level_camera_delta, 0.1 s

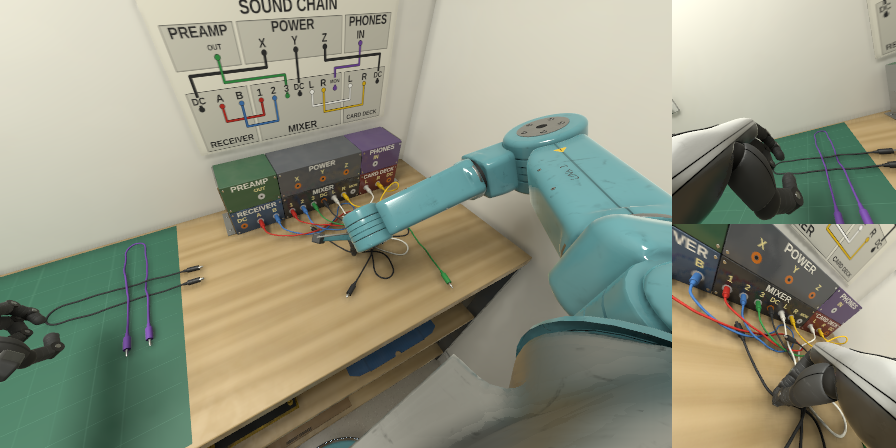R 45 496 404, -7 100 2, 19 -1 98, 0, tips 13 43 125, 17 51 125, 6 45 63. L -445 392 159, 3 88 47, 76 29 -58, 12, tips 17 -28 107, 17 -66 108, 6 -44 74. Base. Head -33 45. Camera 511, 0 71 71, 100 0 0

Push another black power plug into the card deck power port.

R498504487498497498500t505525490i504478489m500500500 L500500501500500500499t499500500i500500500m500500500 B500500500 E499500
